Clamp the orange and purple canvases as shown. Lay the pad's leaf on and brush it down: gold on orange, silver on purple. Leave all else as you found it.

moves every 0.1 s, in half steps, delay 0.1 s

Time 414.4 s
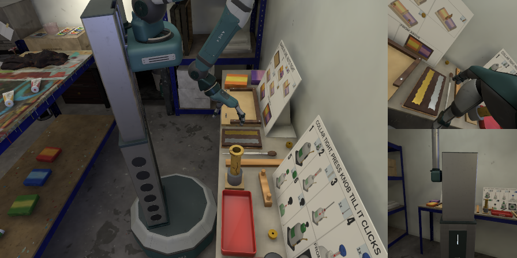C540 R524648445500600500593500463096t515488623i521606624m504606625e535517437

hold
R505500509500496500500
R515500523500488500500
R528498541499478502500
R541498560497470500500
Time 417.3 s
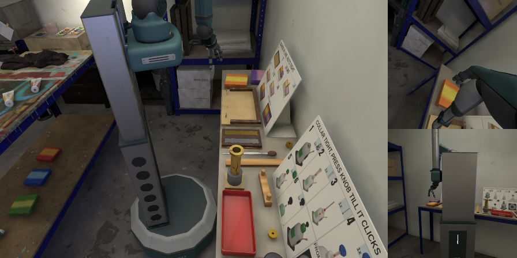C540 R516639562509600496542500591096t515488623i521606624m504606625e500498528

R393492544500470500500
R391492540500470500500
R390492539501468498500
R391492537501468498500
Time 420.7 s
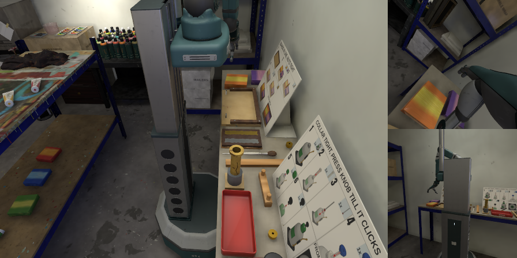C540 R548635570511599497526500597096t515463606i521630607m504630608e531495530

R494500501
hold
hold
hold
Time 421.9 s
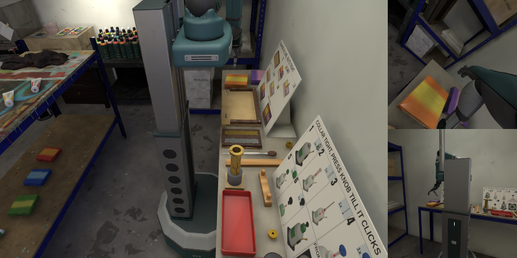C540 R550647571513599497525500597096t515466608i521629608m504629608e536507535

R504568511500496497500t500497498m500501501
R502548507i500503498m500501500
R500524503
hold
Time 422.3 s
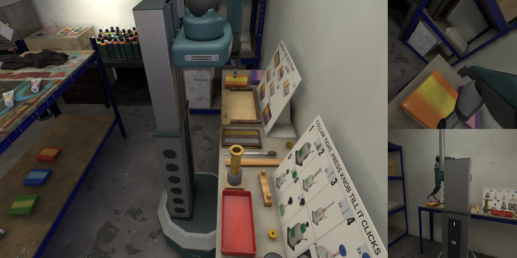C540 R551661574514599496522500597096t515466608i521627609m504629610e538521540

hold
hold
hold
R502516501
R502534501
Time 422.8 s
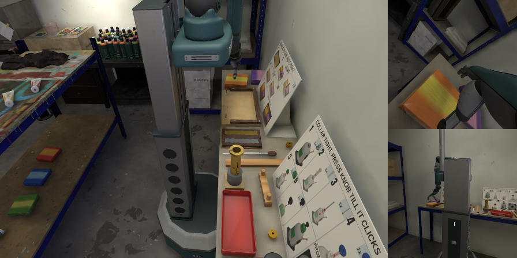C540 R551662574515599497522500597096t515465608i521628609m504628610e538522540

R503544500
R502540501
R500534500
R498526499
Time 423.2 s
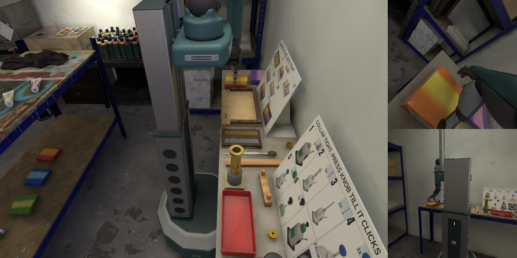C540 R551670574515599497523500597096t515465608i521628609m504628610e538530541

R501516498
hold
hold
hold
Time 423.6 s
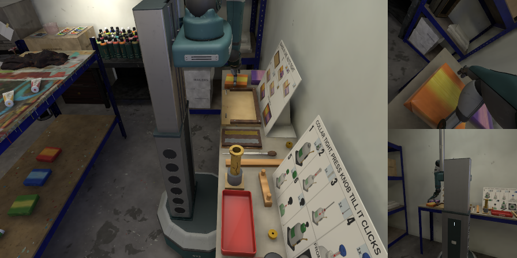C540 R552674574515599497523500597096t515465608i521628609m504628610e539533541

Rt500504504i500495504m500495504
hold
Rt500504504i500495504m500496504
Rt500503503i500496504m500496504
Rt500503502i500496504m500496504
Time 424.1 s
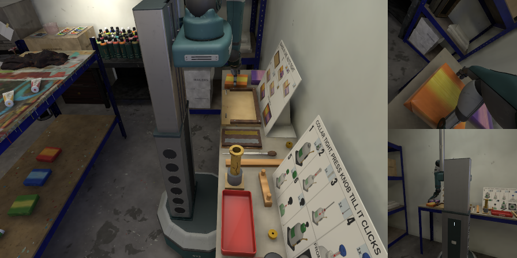C540 R552674574515599497523500597096t515469612i521623613m504624614e539533541

Ri500495504m500495504
Rt500503501i500499500m500494504
Rt500503502m500494504
Rt500503502i500502498m500496502
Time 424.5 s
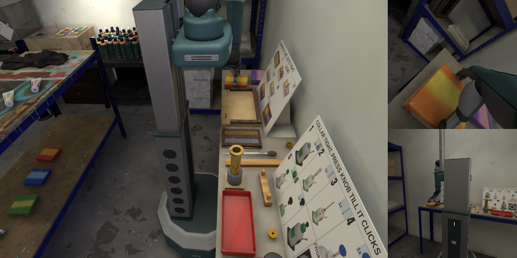C540 R552674574515599497523500597096t515473614i521619616m504618619e539533541

Rt500504503m500500499
Rt500502501i500498501m500497500
Rt500504502i500495503m500495502
Rt500507502i500493503m500493502
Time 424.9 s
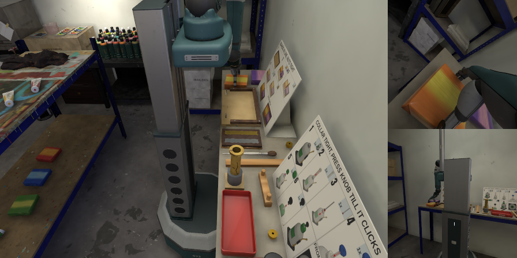C540 R551674574515599497523500597096t515475616i521620615m504617619e539533541

Rt500507503m500494502
Rt500508503i500496502m500494502
hold
Rm500493502
Rt500506503
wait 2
R500510500
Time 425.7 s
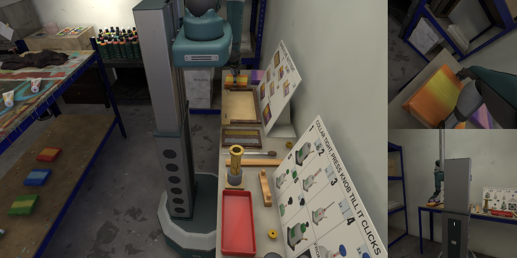C540 R551674574515599497523500597096t515477617i521617617m504617620e539533541

R500518500
R500512500
R500502500
R502492501
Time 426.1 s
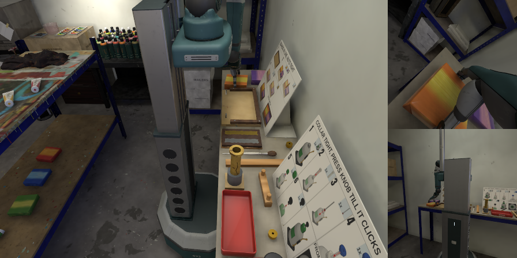C540 R551675574515599497523500597096t515476617i521618616m504617620e539534542

R502486501
R500480500
R500480497
R500486500t499506502i500494503
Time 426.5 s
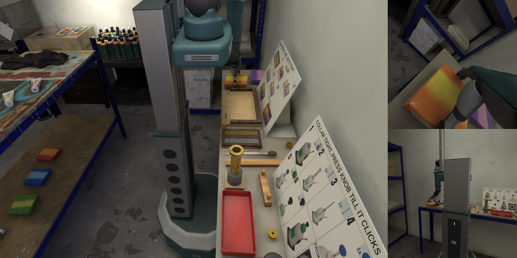C540 R551673574515599497523500597096t516476617i521618616m504617620e539532541

hold
R500498500
hold
hold
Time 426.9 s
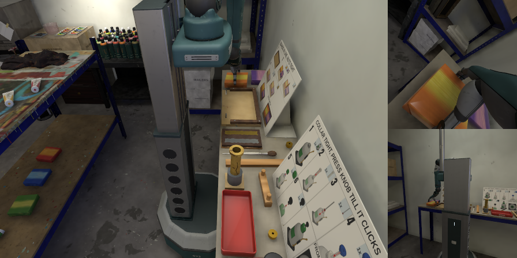C540 R551671574515599497523500597096t516476616i521618617m504617620e538530541

hold
R500484500t498505502m500492502
R500468500
R498452499500498500500
R494446498
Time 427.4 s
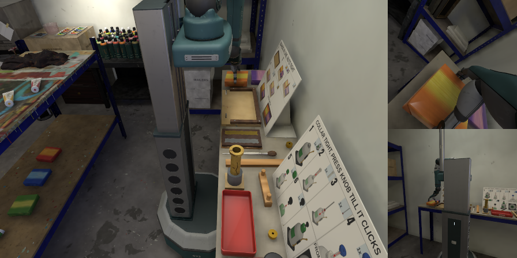C540 R551668574515599497523500597096t515477617i521618617m504617620e538527541

R484444494500496500500
R471446491500494500500
R458454488500490500500
R448464488500490500500
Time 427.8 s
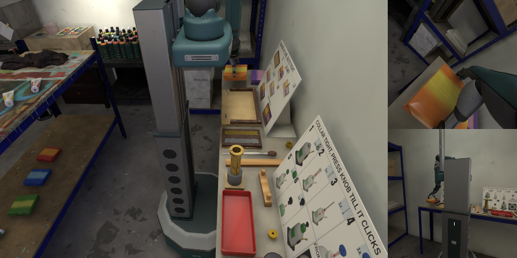C540 R548657573515599497520500598096t515477617i521617617m504617620e536516539

R453474487500490500500
R465482492500492500500
R481490497
hold
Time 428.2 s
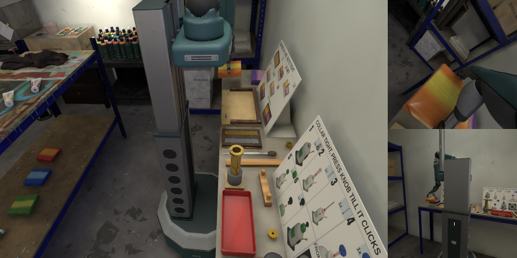C540 R539651571516599499513499599096t515477617i521617617m504616620e530510539

R498500499499500502500
Rt499504501m501492502
R500498500
hold
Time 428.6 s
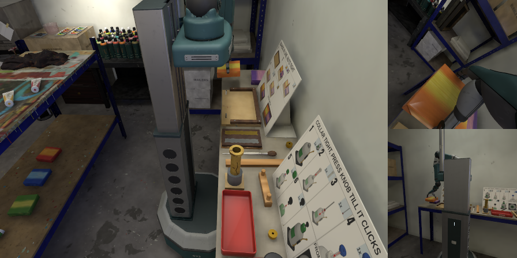C540 R538651571515599498513500599096t515477617i521617617m504616620e529510539

B498500496
B495500490
B492500481
B489500473
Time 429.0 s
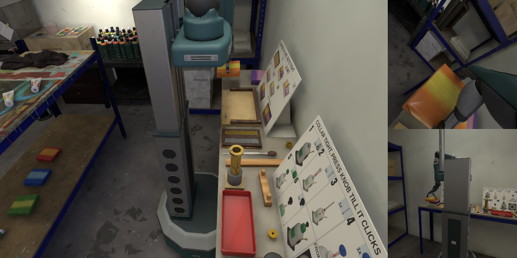C540 R539650570515599498513500599096t516477617i521617617m505616620e529510539

R501500498 B485501464
B481501456
B478501449
B475502443
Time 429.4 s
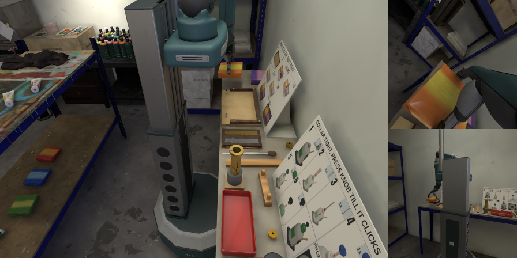C540 R541651567515599497522500598096t516477617i521617617m505616620e529510536

R501498498 B472502435
B469503429
B467503424
R500500500500500500500 B465503420
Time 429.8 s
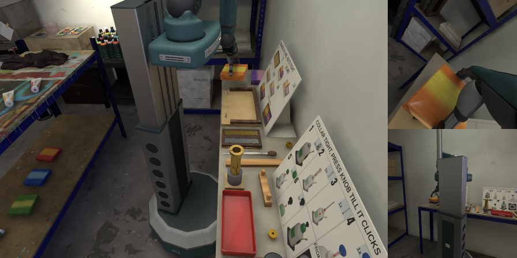C540 R546650559514599494537500593096t516477617i521617617m505616620e529510531

B463504417
B461504414
R500498497 B459505412
B458505411
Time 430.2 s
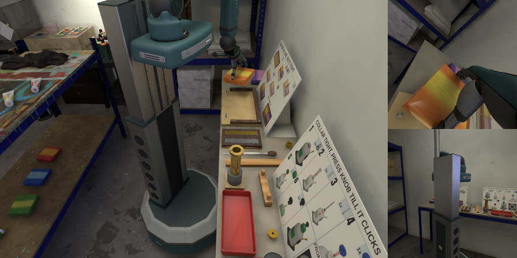C540 R551651547513599491557500582096t516477617i521617617m505616620e528510523

B458505411
B458505412
B457505412
B457505413
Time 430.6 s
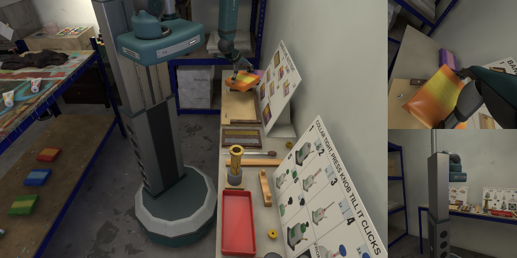C540 R553650532510599488576500565096t516477617i521617617m505616620e525510515

B458505415
B459505417
B460504420
B462504423
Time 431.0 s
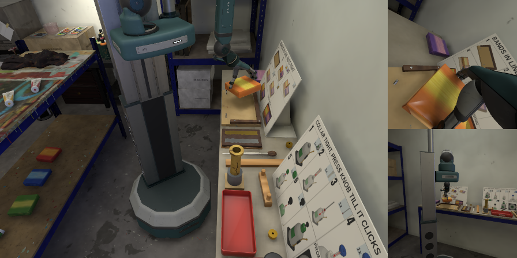C540 R550650518507599486590500543096t516477617i521617617m505616620e519510508

B464504425
B465504428
R501500498 B467503434
B470503440
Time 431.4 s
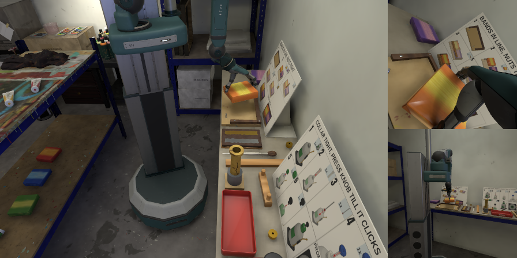C540 R545650506503599485598500522096t516477617i521617617m505616620e513510504

B473503446
R500500500 B475503451
Rm500491503 B478502459
B482502466
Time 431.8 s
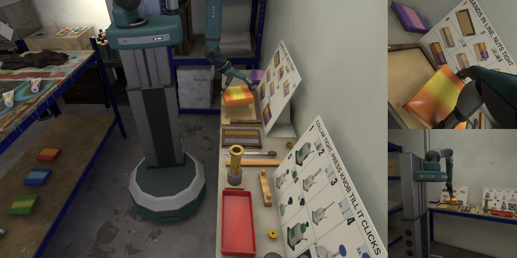C540 R540651498501599485600500504096t516477617i521617617m505616620e507510501

B485502473
Rt500508503i500495502m500495501 B488502477
Rt501507503m500499500 B491502484
R500500503t501498500i500501501m500499502 B496501491
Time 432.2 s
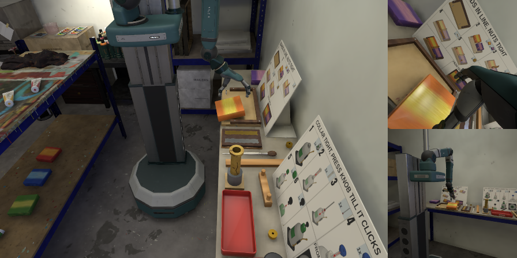C540 R537650494499599485600500495096t514481618i521612619m505608623e504510501

Rt500498501i500501501 B497501497
Rt500500501i500499501m500498502 B490501499
Rt500503502i500495503m500496501 B477501502
Rt500505503m500495501 B504500504
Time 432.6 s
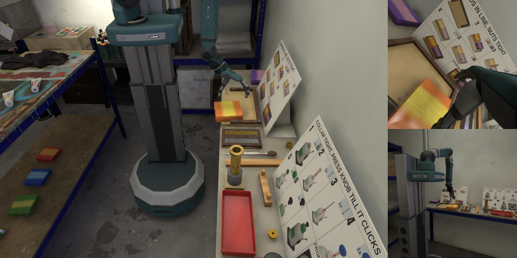C540 R536651495499599485600500493096t515482620i521612621m505607625e504510502

Ri500496502m500495500
Rt500504502i500495502m500495500
Rt500505502i500496502m500495500
Rt500505501m500495500
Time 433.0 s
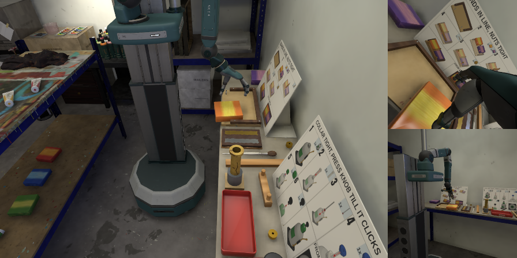C540 R537651495499599485600500494096t515487623i521607623m505601625e504510503

Rt500504501i500498501m500495500
Rt500507501i500497501m499495500
Ri500495501m499495500
Rt500505500m500495500
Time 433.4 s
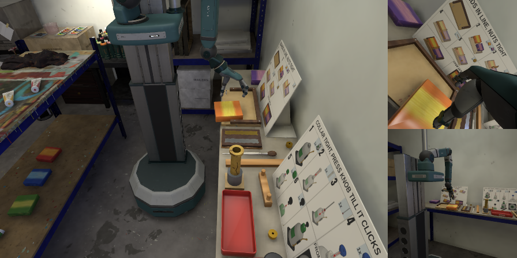C540 R536650496499599484600500494091t515493624i521603625m504595625e504510502

Rt500504500i500496500m500495500
Rt500503500i500497500m500495500
Rt500504500i500497500m500495500
Rt500504500i500497500m500495500
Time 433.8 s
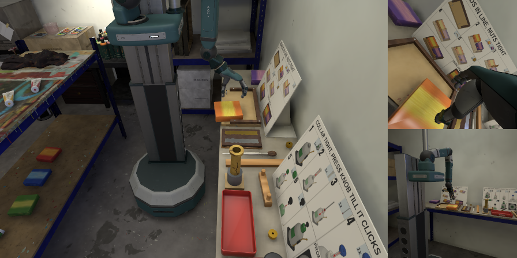C540 R536650495499599484600500494078t515499625i521597626m504589625e504510502

Rt500504500i500497500m500495500
Rt500504500i500497500m500495500
Rt500504500m500495500
Ri500497500m500495500
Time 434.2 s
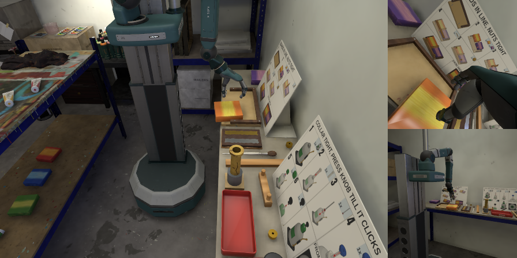C540 R536650495499599485600500494069t515504625i521593626m504582625e504510502

Rt500504500m500495500
Ri500498500m500495500
Rt500504500i500497500m500495500
Rt500504500m500495500
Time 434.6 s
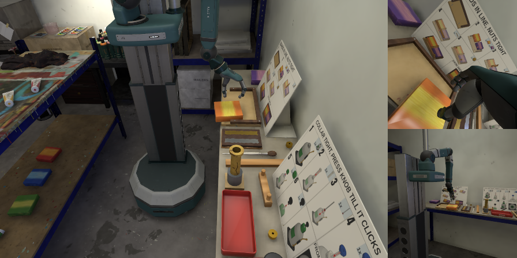C540 R536651495499599485600500494060t515508625i521590626m504576625e504510502

Rt500504500i500497500m500495500
Rt500504500i500497500m500495500
Rt500504500m500495500
Rt500504500i500497500m500495500
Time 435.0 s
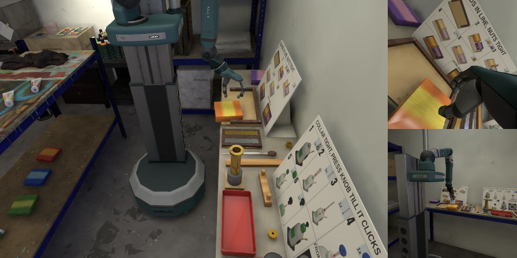C540 R536651495499599485600500494051t515513625i521587626m504570625e504510502

Rt500504500i500497500m500495500
Rt500504500i500497500m500495500
Rt500505500i500496500m500495500
Rt500505500m500495500
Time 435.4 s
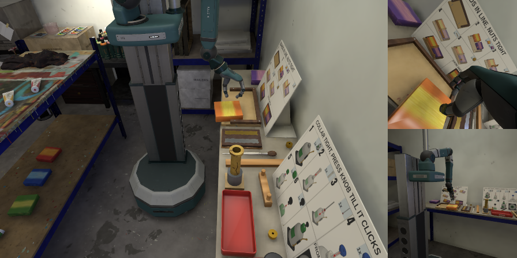C540 R536651495499599485600500494041t515517625i521583626m504564625e504510502

Rt500505500i501496500m500495500
Rt500505500i501495500m500495500
Rt500505500i500494500m500494500
Rt500505500i500494500m500494500
